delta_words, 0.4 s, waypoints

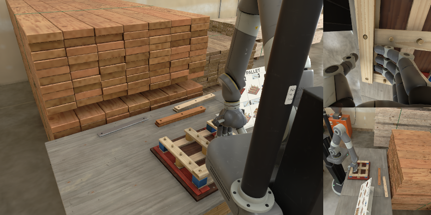R 291 614 773, 10 98 -19, -51 22 83, 47, tips 0 -66 177, 30 2 172, 0 4 173, -30 4 173. Base. Camera 701, 0 48 88, 100 0 0

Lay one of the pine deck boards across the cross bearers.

R down 1 tipaway 0 close 4t500503500i500505503m500498500r500498500 B500500500
